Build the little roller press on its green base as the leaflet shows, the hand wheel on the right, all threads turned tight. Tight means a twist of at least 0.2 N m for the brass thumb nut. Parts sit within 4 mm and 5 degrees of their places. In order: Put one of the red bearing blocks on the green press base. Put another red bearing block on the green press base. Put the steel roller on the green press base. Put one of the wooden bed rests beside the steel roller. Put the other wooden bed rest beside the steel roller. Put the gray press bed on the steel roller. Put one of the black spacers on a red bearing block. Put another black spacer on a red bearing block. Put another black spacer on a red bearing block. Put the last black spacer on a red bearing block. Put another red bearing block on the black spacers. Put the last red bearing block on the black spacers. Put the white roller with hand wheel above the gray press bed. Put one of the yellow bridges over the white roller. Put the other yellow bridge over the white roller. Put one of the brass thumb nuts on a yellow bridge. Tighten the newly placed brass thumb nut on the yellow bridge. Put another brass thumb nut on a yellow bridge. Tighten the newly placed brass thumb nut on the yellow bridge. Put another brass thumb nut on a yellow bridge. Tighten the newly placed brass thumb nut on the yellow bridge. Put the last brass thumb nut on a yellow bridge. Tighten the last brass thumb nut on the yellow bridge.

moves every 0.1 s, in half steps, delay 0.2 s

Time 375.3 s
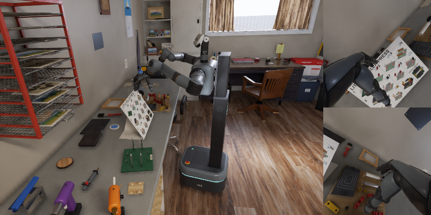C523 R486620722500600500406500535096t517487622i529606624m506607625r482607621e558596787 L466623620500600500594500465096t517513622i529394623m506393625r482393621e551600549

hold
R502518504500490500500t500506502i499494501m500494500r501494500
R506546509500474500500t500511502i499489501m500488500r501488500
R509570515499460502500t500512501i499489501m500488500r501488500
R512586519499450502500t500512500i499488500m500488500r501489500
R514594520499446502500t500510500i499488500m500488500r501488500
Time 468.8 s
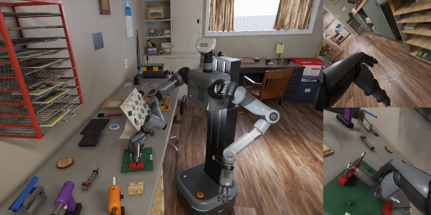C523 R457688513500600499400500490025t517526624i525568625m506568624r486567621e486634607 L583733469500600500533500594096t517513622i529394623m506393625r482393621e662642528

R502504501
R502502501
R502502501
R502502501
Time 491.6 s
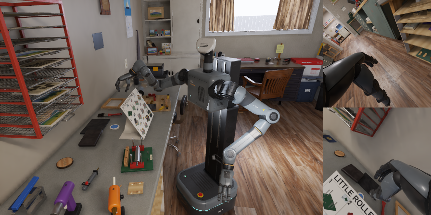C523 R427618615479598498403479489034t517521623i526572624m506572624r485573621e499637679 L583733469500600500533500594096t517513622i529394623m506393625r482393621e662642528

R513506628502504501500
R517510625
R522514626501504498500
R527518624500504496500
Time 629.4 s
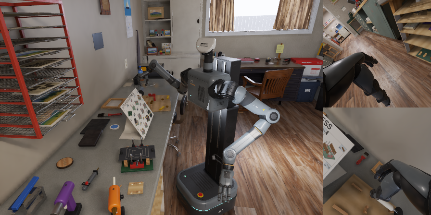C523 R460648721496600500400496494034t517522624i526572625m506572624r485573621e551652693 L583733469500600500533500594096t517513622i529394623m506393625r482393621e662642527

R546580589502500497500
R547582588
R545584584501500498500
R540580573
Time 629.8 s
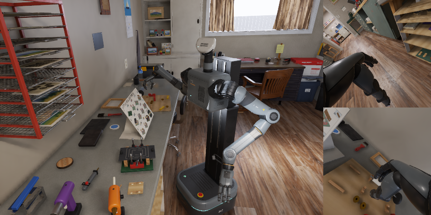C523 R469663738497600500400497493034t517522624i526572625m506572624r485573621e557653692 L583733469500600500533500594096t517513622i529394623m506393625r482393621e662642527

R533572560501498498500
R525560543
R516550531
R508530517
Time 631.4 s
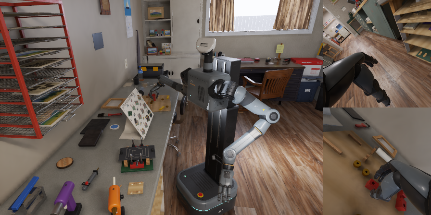C523 R478695757498600500400498494034t517522624i526572625m506572624r485573621e556654691 L583733469500600500533500594096t517513622i529394623m506393625r482393621e662642527

hold
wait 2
R500500500500502500500t500506500i500495500m500495500r500495500
hold
Rt500506500i499495500m500495500r500495500
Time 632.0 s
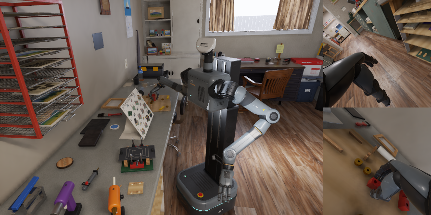C523 R478696757498600500400498494032t517523624i526571625m506572624r485572621e556655691 L583733469500600500533500594096t517513622i529394623m506393625r482393621e662642527

Rt500505500i499495500m500495500r500495500
Rt500505500i499495500m500495500r500495500
Rt500500499i499494500m500495500r500495500
Ri500496500m500495500r500495500
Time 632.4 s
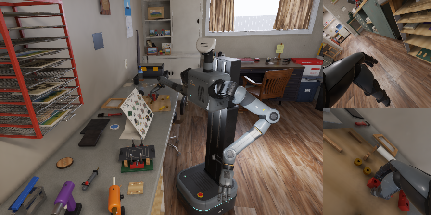C523 R478696757498600500400498495018t517529624i525564625m506565624r486565621e556655691 L583733469500600500533500594096t517513622i529394623m506393625r482393621e662642527

Rt500508498i500496498m500499499r501494500
Rt502522494i499492497m500498498r500496500
Rt504533488i499486494m500495497r500496499
Rt504533486i499483493m500492497r500494498
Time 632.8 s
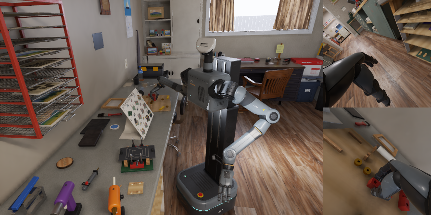C523 R478696757498600500400498495016t517529623i525561625m506562624r486561622e556655691 L583733469500600500533500594096t517513622i529394623m506393625r482393621e662642527

R501498498i499482493
R501490498t503531487
R500480500i498481493
R499472502
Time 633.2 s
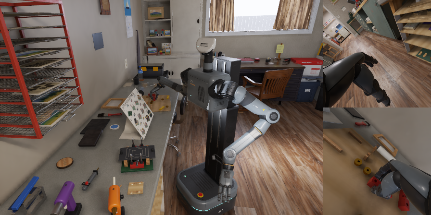C523 R478696757498600500400498495014t517532623i525563625m506562624r486561622e556655691 L583733469500600500533500594096t517513622i529394623m506393625r482393621e662642527

R500466500
R500460500
R500458500
R500472500
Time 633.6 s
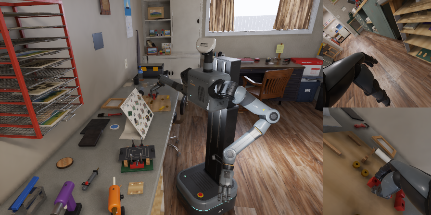C523 R478690757498600500400498495014t517532623i525562625m506562624r486561622e557653692 L583733469500600500533500594096t517513622i529394623m506393625r482393621e662642527

hold
R500498500
hold
R499494497
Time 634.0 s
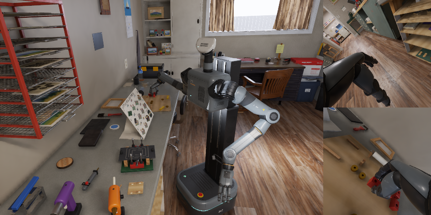C523 R478685757498600500400498495014t517532623i525562625m506562624r486561622e557652693 L583733469500600500533500594096t517513622i529394623m506393625r482393621e662642527

R496470484
R492444467500498500500
R485430444500494500500r501493497
R480424422500488500500
R479424408499482497500
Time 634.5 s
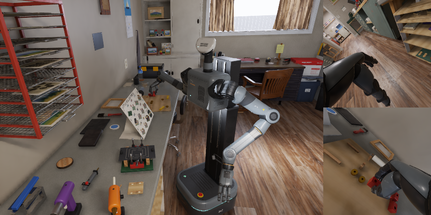C523 R477677752498600500400498493014t517532623i525562625m506562624r486561622e559652692 L583733469500600499533500594096t517513622i529394623m506393625r482393621e662642527

R477426399499478497500
R478430395499476497500
R478434390498476496500
R479436389498476496500
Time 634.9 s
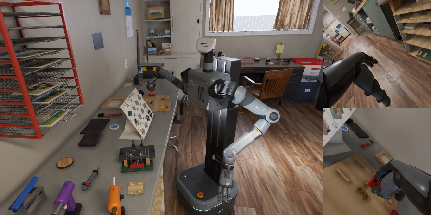C523 R472661731499600501402499480014t517532623i525562625m506562624r486560621e559652692 L583733469500600500533500594096t517513622i529394623m506393625r482393621e662642527

R479440389499476497500e483484516
R481444385499476497500e488474523
R482448384498476496500e478474521
R481450381498476496500e477462526
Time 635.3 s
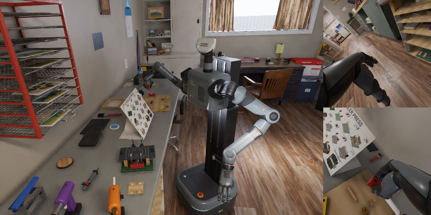C523 R466646704502600501408502461014t517532623i525562625m506562624r486560621e556649696 L583733469500600500533500594096t517513622i529394623m506393625r482393621e662642527

R482452379498476496500e473456528
R485456378498476496500e460466520
R485460378497476498500e445472513
R485464376497476498500
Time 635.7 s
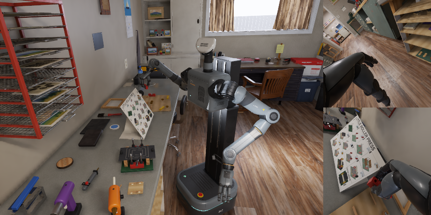C523 R463637681504600502416504447014t517532623i525562625m506562624r486560621e549641701 L583733469500600500533500594096t517513622i529394623m506393625r482393621e662642527

R487466375497478498500
R489468376498478499500
R490472374497476501500
R491476373496476500500
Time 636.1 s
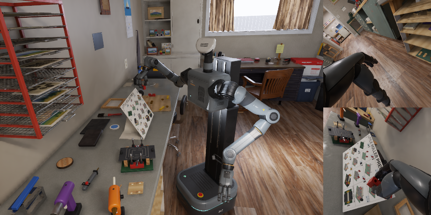C523 R460629654506600501426505433014t517532623i525562625m506562624r486560621e535633703 L583733469500600500533500594096t517513622i529394623m506393625r482393621e662642527

R491480373496478500500
R492482371497480501500e432422492
R494486372497480501500e428422480
R496492383496480500500
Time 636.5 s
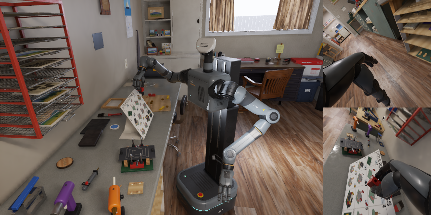C523 R458624626507600502439505421014t517532623i525562625m506562624r486560621e519619701 L583733469500600499533500594096t517513622i529394623m506393625r482393621e662642527

R497494390495482501500
R496496399495484501500e448438466
R498498407495486501500e434496450
R498502407496486502500e427538439
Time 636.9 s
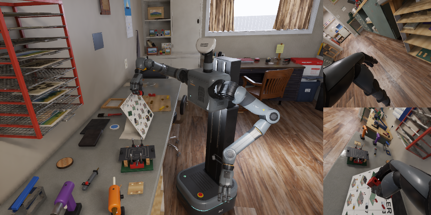C523 R457623601507600502451505413014t517532623i525562625m506562624r486560621e505602694 L583733469500600499533500594096t517513622i529394623m506393625r482393621e662642527

R496506395496484502500
R501510379495480504500
R505514369495480504500
R505520369495480504500
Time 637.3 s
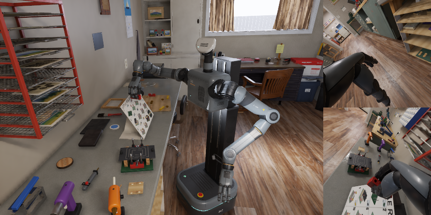C523 R456624580506600501462503408014t517532623i525562625m506562624r486560621e488610677 L583733469500600499533501594096t517513622i529394623m506393625r482393621e662642527

R505526372495480504500
R508530376497480505500
R510536377497480505500
R510542377497480505500
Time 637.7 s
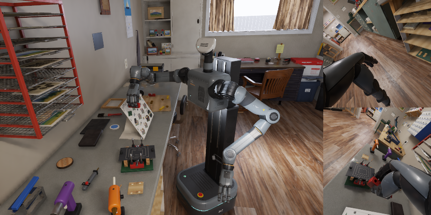C523 R457629551505600500477501403014t517532623i525562625m506562624r486560621e477616653 L583733469500600499533500594096t517513622i529394623m506393625r482393621e662642527

R511548378498480503500t503530488m500494498
R511554382496480502500
R512560388495480504500
R513566391497480505500
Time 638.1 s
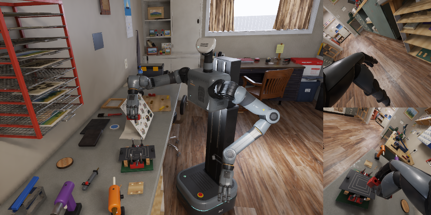C523 R459641522503600500494500400014t517532623i525562625m506562624r486560621e476619630 L583733469500600500533500594096t517513622i529394623m506393625r482393621e662642527

R514574396497480505500
R513580402497480505500
R510580422498486503500
R508574444498492503500
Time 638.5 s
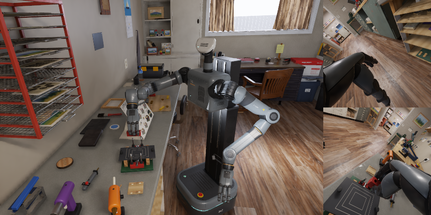C523 R462655502502600499507499400014t517532623i525562625m506562624r486560621e481622608 L583733469500600500533500594096t517513622i529394623m506393625r482393621e662642527

R504552470498496503500
hold
hold
hold
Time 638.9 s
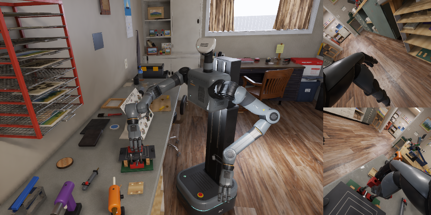C523 R463668491501600499513499401014t517532623i525562625m506562624r486560621e486624600 L583733469500600500533500594096t517513622i529394623m506393625r482393621e662642527

hold
R500502500
R502504501500502500500
R502506501
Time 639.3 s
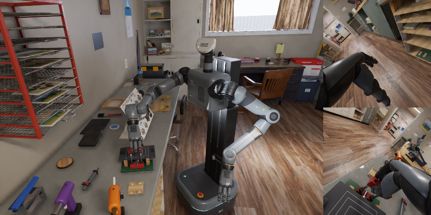C523 R463668491500600498513498401014t517532623i525562625m506562624r486560621e486625600 L583733469500600500533500594096t517513622i529394623m506393625r482393621e662642527

R501508503
R502508501
R500508500
R500506500r500493497
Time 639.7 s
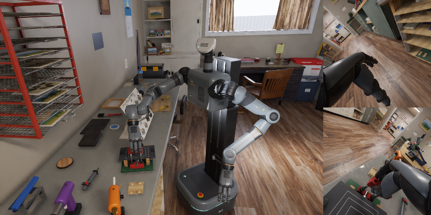C523 R463670492500600498512498401014t517532623i525562625m506562624r486560621e486626601 L583733469500600500533500594096t517513622i529394623m506393625r482393621e662642527

R500504500
R500506500
R500508500
R500508500
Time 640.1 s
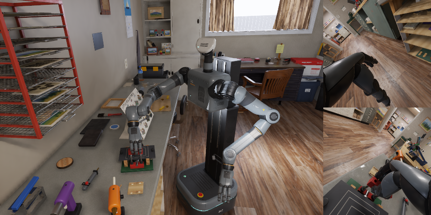C523 R463671491500600498512498401014t517531623i525562625m506562624r486560621e486626600 L583733469500600500533500594096t517513622i529394623m506393625r482393621e662642527

R499508502
R500510500
R500510500
R502510501e499498502
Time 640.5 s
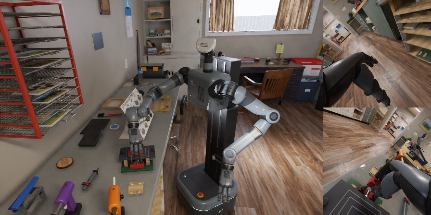C523 R463673491500600498512498401014t517531623i525562625m506562624r486560621e487627600 L583733469500600500533500594096t517513622i529394623m506393625r482393621e662642527

R502510501
R500506500
hold
hold
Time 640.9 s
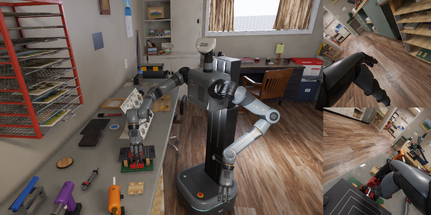C523 R463676491500600498512498401014t517531623i525562625m506562624r486560621e487627600 L583733469500600500533500594096t517513622i529394623m506393625r482393621e662642527

R499514502
R501528503
R502532501
R500526500
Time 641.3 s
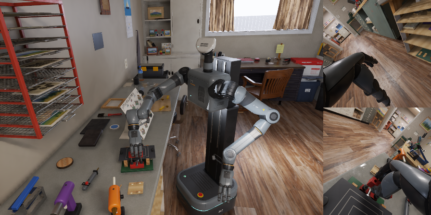C523 R463678491500600498512498401014t517532623i525562625m506562624r486560621e487628600 L583733469500600500533500594096t517513622i529394623m506393625r482393621e662642527

R499522502
R499518502
R500510500
hold
